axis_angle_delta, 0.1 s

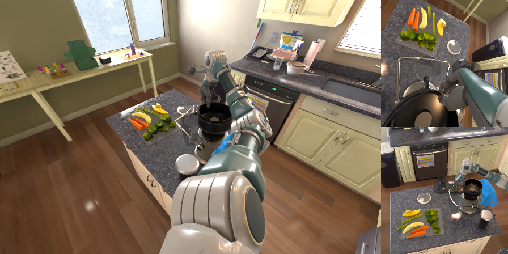R 170 -733 285, -26 36 -90, 53 -72 -44, 3, tips 15 35 124, 24 53 125, 6 54 125, -10 43 56, -22 42 51. Base. Head -74 42. Camera 72 -90 728, 20 -71 -68, -96 -28 0

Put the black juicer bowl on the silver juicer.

position: -0.1 -0.1 -1.7; rotation: 0.14 0.98 0.14 0.4; gripper: 0.0; thumb: 0.2 1.6 -0.6; index: -0.2 -0.7 -0.3; middle: -0.1 -0.8 -0.3; ring: 0.0 0.0 0.0; little: 0.1 -0.1 0.1
base: 0.0 0.0 0.0
